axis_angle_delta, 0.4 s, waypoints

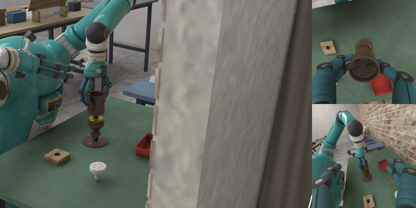R 309 -225 1186, 29 92 -28, 93 -33 -12, 107, tips 0 -63 146, 12 61 147, -12 61 147. L 347 -32 1011, 0 0 -100, 38 93 0, 49, tips 0 35 145, 12 -31 146, -12 -32 146. Camera 920 -1236 1563, -26 88 -38, 95 31 7

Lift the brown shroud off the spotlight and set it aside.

right position: 3.9 7.0 -4.5; rotation: -0.96 0.12 0.24 7.8; gripper: 8.0; thumb: 0.0 1.1 0.0; index: 0.0 -1.8 0.0; middle: 0.0 -1.8 0.0
left position: 1.5 1.7 4.3; rotation: -0.28 0.50 -0.82 0.1; gripper: 3.4; thumb: 0.0 -2.2 -0.6; index: 0.0 1.7 -0.4; middle: 0.0 1.8 -0.4
